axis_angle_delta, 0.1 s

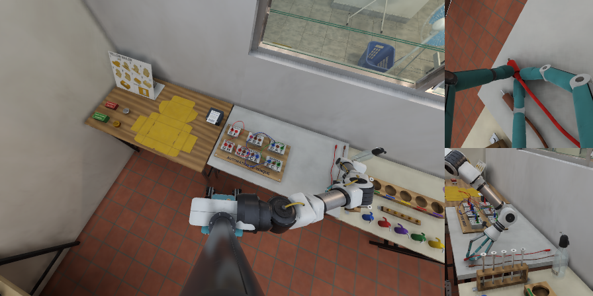R 126 -733 28, -65 21 -73, 69 -23 -68, 6, tips 0 -14 200, 6 4 200, -6 4 200. Base. Camera 34 -10 1158, 36 3 -93, 8 -100 -1

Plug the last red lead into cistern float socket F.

position: -0.1 0.0 4.7; rotation: 0.56 0.04 -0.83 0.1; gripper: 0.0; thumb: 0.0 0.7 -0.2; index: -0.4 -0.7 -0.3; middle: 0.3 -0.3 -0.1
base: 0.0 0.0 0.0
